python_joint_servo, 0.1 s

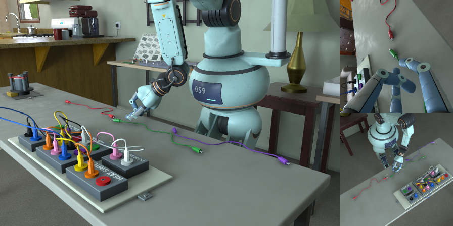R joints -7 54 134 -116 57 19, 329 -140 752, 28 -71 -64, -24 60 -77, 23, tips 0 28 102, 13 8 147, -13 8 147. Torso joints 271. Base. Camera 977 730 1068, -67 -68 -28, -71 70 -1
arm.servo_j([-0.126, 0.948, 2.342, -2.021, 0.991, 0.328])
arm.gripper.move(0.023)
arm.move_thumb(0.000, 0.028, 0.102)
arm.move_index(0.013, 0.008, 0.147)
arm.move_middle(-0.013, 0.008, 0.147)
torso.move(0.271)
base.move(0.000, 0.000, 0.000)

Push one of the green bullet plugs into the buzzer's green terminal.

arm.servo_j([-0.124, 0.947, 2.344, -2.033, 0.990, 0.330])
